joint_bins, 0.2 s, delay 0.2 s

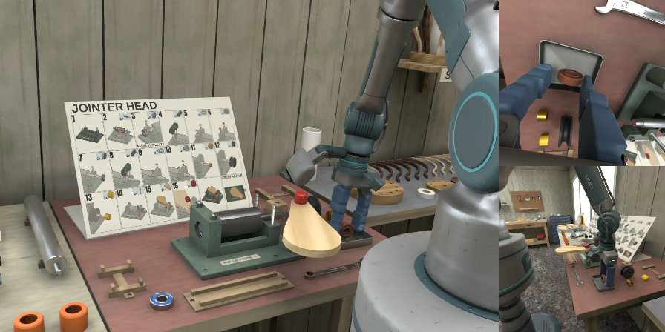R joints 28 52 102 15 29 -34, 519 -225 832, 2 13 -99, 13 98 13, 49. Torso joints 257. Base. Camera -233 518 1283, 80 -52 -30, -53 -85 8

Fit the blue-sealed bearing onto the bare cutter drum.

128 125 129 127 129 129 152 128 128 128 128
